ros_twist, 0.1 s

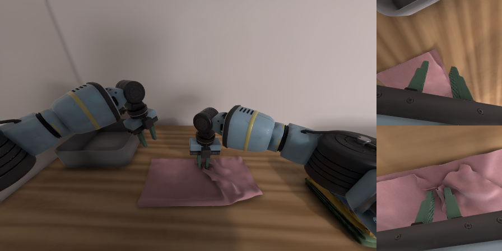R 620 -60 781, 0 1 -100, 3 -100 -1, 20. L 669 161 868, 6 -13 -99, 82 -56 12, 40. Base. Head 0 30. Camera 249 0 1182, 87 0 -50, 0 -100 0

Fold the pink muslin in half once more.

right_twist: {linear: {x: 0.000, y: 0.000, z: 0.000}, angular: {x: 0.00, y: 0.00, z: 0.00}}
right_gripper: {position: 0.026}
left_twist: {linear: {x: 0.000, y: 0.000, z: 0.000}, angular: {x: 0.00, y: 0.00, z: 0.00}}
left_gripper: {position: 0.040}
cmd_vel: {linear: {x: 0.000, y: 0.000}, angular: {z: 0.00}}
head: {pan: 0.00, tilt: 0.00}
